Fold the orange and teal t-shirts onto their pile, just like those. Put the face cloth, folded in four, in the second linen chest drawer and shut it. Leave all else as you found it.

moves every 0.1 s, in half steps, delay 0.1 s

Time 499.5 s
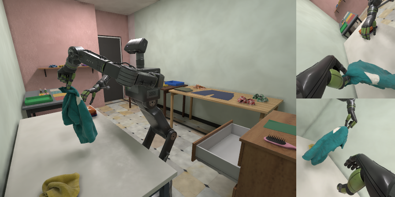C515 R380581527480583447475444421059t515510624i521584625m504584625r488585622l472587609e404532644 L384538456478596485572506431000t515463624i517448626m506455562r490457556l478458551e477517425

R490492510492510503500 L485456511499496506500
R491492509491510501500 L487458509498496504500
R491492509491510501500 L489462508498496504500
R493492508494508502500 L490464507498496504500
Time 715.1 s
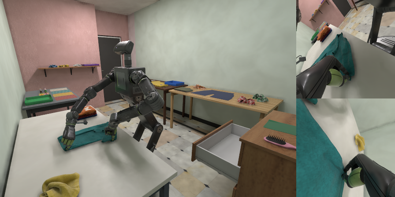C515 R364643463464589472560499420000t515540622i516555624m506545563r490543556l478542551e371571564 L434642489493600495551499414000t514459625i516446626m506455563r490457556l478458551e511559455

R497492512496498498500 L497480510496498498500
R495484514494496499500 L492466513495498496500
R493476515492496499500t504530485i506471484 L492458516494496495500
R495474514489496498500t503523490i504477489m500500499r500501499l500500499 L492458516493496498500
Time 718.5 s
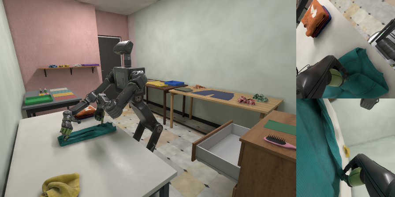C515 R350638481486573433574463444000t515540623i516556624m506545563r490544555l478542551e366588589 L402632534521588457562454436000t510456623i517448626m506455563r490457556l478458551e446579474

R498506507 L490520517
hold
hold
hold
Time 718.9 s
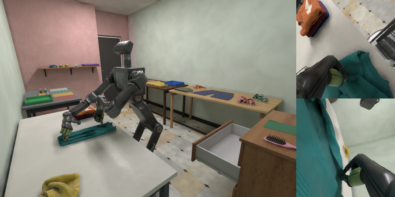C515 R349639482487572432574462445000t515540623i516556624m506545563r490544555l478542551e367589589 L399635537523586454562451439000t510456623i517448626m506455563r490457556l478458551e442581480

hold
hold
R503496500 L502498499
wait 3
R508498494 L501500502501500502500
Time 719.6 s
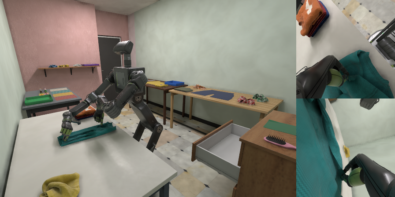C515 R349639481487572432574462445000t515540623i516556624m506545563r490544555l478542551e367588589 L400635537523586454562451438000t510456623i517448626m506455563r490457556l478458551e442581479

R512498486501502502500 L500502503502500503500
R515498484502502503500 L500504503504500502500
R515498487504502502500 L501502502504502502500
R509498491 L501500502
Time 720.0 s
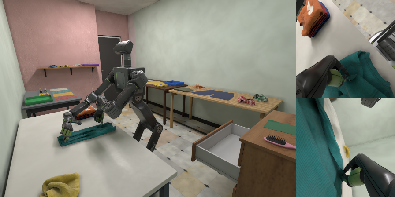C515 R351639479485573433574463444000t515540623i516556624m506545563r490544555l478542551e368588588 L399636537522587456562453437000t510456623i517448626m506455563r490457556l478458551e443582479

L501498502501500502500
R501498502
L501498502
Ri503485494r500499500 Lt510466481i508537477
Rt502508497i502490497m500500502r500498502l500499501 L501498504t508476488i505527485m500501503r500501502l500500501
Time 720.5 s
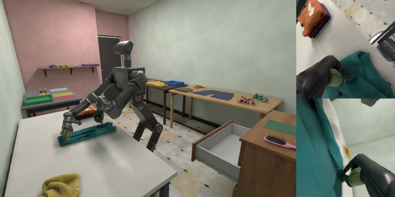C515 R352639478485574434574464443000t515540623i516556624m506545563r490544555l478542551e368588587 L399636538521588457563455437000t510456623i517448626m506455563r490457556l478458551e444582478

R502498503t501497500i500501500m500499504r501496504l501499503 L499498506t506496498i501507496m500501506r500501504l501503503
R501498504t500490501i498508501m500499509r500499506l501498507e494494499 L499500506t506511501i499491499m500502508r500502508l501502507
Rt500489501i498510501m500499505r500499504l500499505e494494499 L498500504t506513502i498488500m500501508r500501505
R498496504r500500503l500499502 L496498505t508513502i498487501m500500506l500500504
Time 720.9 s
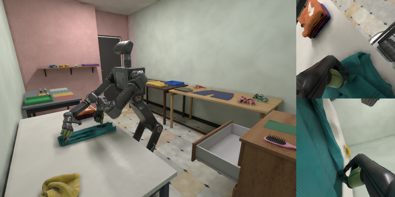C515 R352640478485574434574464443000t515537623i516558625m506544567r490540560l479540554e368588587 L399636538521588457563455437000t509458623i517447624m506457568r490459560l479461555e443582479

Rt500497500i500503500m500500502r500500502l500500502 L496498505t502506501i499494501m500500502r500500502
Rr500500502 Lt500501500i500499500m500499501l500500501
Rm500500502r500500502 Li500502500r500500502l500500501
Ri500499500m500500502r500500502l500500501
Rm500500502r500500502 Lr500501501
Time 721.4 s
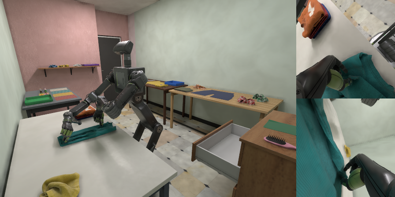C515 R351640479485574434574464443010t515529624i516565625m506544572r490540564l478540558e367588587 L398636539521588457563454437007t516469625i516437625m506456574r490459565l478461559e442582480

hold
Rl501499501
Rt500498500i499502500 L501498502t499504500i499496500
R500494503501500502500 L497496510502500503500
R498492504 L492496516505502506500
R498490507501502502500i500501500 L489496518508502507500t500501500i500498500
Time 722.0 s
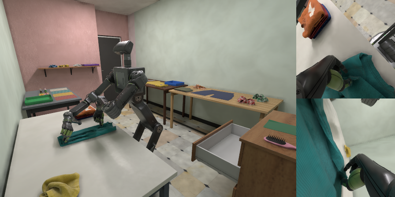C515 R351639479485574434574464443012t515528624i515565625m507544574r490540566l479539560e367588588 L397636540520588458563455436011t515472625i515435625m506456574r490460566l478461559e442582480

R495488511504502502500 L489498518508500507500
R494486512504502502500 L492498516508502507500
R491482511503502500500 L493496515509502509500
R492482516504502502500 L495496511510502507500
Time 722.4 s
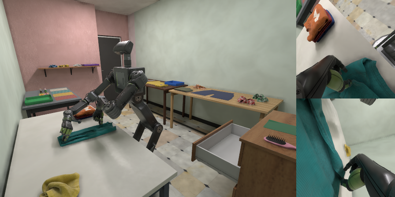C515 R350638480483575436574466441012t515527624i515566625m507544574r490540566l479539560e365586590 L395636544516591462564461434013t515473625i515434625m506456574r490460566l478461559e442583481

R490478517504504502500 L498496507511502509500
R488476521506504501500 L500494503510502510500
R486472525507504500500 L503490498510502510500
R485466531512504499500 L509474491510504507500
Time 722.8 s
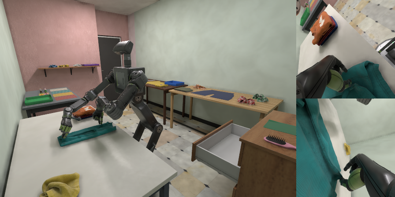C515 R348634484481576438572468439012t515527624i515566625m507544574r490540566l479539560e361584596 L393636546509595469565470430013t515473625i515434625m506456574r490460566l478461559e445584480

R484462539514506499500 L513458483510504507500e521480465
R484454549516506498500 L517446475509504509500e524472458
R484452556516506498500e460444547 L520442470509506509500
R486450559516508498500e464442549 L525450467508506507500
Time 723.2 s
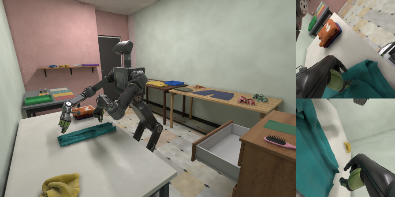C515 R343626493479583448569475433012t515527624i515566625m507544574r490540566l479539560e354577604 L395628543502597476565481426013t515473625i515434625m506456574r490460566l478461559e450581473

R492452560518508497500 L525464467508504507500
R497456557518506497500 L527476466506504505500
R501460552518504497500 L529480462505502504500
R507468547518504494500 L530484460505502504500
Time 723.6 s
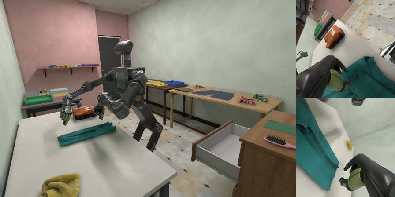C515 R341618505478588458566482427012t515527624i515566625m507544574r490540566l479539560e347565615 L399620537496598482563488423013t515473625i515434625m506456574r490460566l478461559e460576464

R511472546519504491500 L531486458505504504500
R519474546519504491500 L534488455505502504500
R521474546517502493500 L534488455504502502500
R526476546517502493500 L536490454504502502500
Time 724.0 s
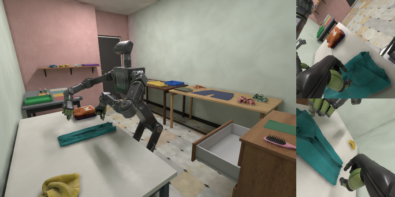C515 R343611517482594472562489423012t515527624i515566625m507544574r490540566l479539560e345558621 L406617526492599486562494422013t515473625i515434625m506456574r490460566l478461559e473571457

R527480544515502494500 L534492455504502502500
R528484542515502494500 L533494456504502502500
R528484539514502495500e497478517 L532496459504502502500
R528486534514502495500e497478517 L530498460504502502500
